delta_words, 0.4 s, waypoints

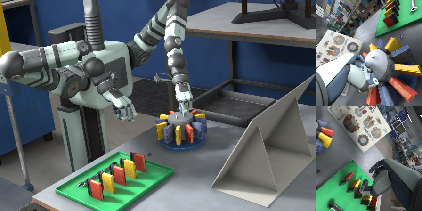R -163 603 1398, 2 100 0, 77 -2 -64, 13, tips 14 21 90, 14 58 91, 5 36 62, -8 34 55. L 31 683 1601, 1 100 1, -18 -1 98, 10, tips 15 -24 90, 15 -57 91, 5 -38 52, -8 -36 47. Base. Camera 784, -3 37 93, 100 9 0

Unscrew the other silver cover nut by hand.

R right 0 open 1t500500500i499500500m500500500r500499500 L right 3 near 1 cw 54 tipleft 1 open 1t500501500i500501500m500501503r500501502
